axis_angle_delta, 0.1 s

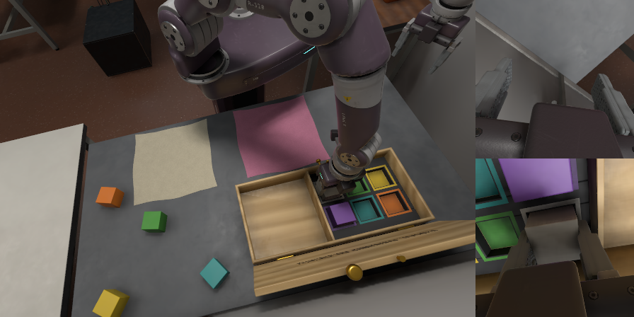R 435 -49 835, 0 0 -100, -35 -94 0, 50. L 303 326 977, 0 0 -100, -99 -16 0, 94. Base. Camera 530 -333 1475, -44 17 -88, 53 84 -10

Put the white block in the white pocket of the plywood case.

right position: 0.0 0.0 0.0; rotation: -0.58 0.79 -0.20 0.1; gripper: 6.1
left position: 0.0 0.0 0.0; rotation: 0.97 0.23 -0.08 0.1
base: 0.0 0.0 0.0
